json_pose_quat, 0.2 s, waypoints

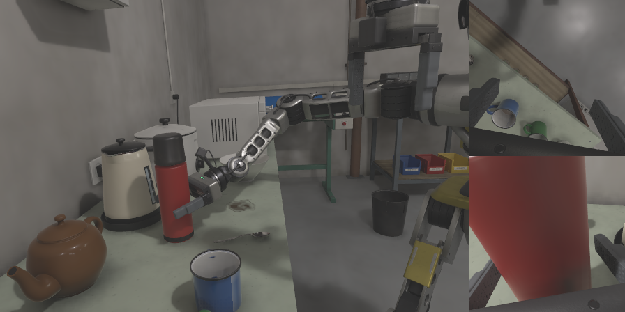R 628 -497 91, 97 -9 -22, -9 -100 0, 110. L 459 -64 339, 0 0 -100, 29 96 0, 110. Camera 931 154 384, -60 -76 -25, -77 63 -6
{"right": {"position": [0.628, -0.497, 0.091], "rotation": [0.028, 0.781, -0.034, 0.623], "gripper": 0.110}, "left": {"position": [0.459, -0.064, 0.339], "rotation": [0.002, -0.145, -0.989, 0.001], "gripper": 0.110}}

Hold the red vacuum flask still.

{"right": {"position": [0.629, -0.497, 0.091], "rotation": [0.029, 0.781, -0.034, 0.623]}}
